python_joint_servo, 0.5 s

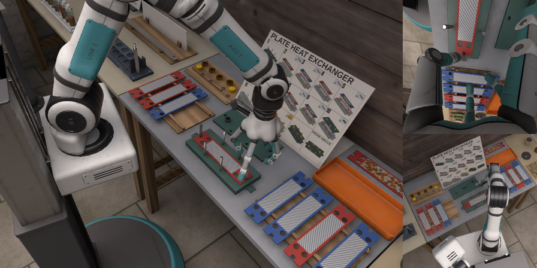R joints 21 20 116 1 45 12, 492 -163 133, -2 2 -100, 83 -55 -3, 67, tips 0 -41 147, 109 -36 132, 25 34 147, -24 34 146, -109 -36 133. Torso joints 667. Base. Camera 50 -701 886, 31 63 -71, 90 -43 2
arm.servo_j([0.366, 0.357, 2.025, 0.011, 0.785, 0.210])
arm.gripper.move(0.067)
arm.move_thumb(0.000, -0.041, 0.147)
arm.move_index(0.109, -0.036, 0.132)
arm.move_middle(0.025, 0.034, 0.147)
arm.move_ring(-0.024, 0.034, 0.146)
arm.move_little(-0.109, -0.036, 0.133)
torso.move(0.667)
base.move(0.000, 0.000, 0.000)

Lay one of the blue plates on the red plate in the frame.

arm.servo_j([0.448, 0.431, 1.910, 0.011, 0.809, 0.506])
arm.move_thumb(0.000, -0.042, 0.147)
arm.move_index(0.113, -0.036, 0.129)
arm.move_middle(0.024, 0.035, 0.146)
arm.move_little(-0.112, -0.036, 0.129)
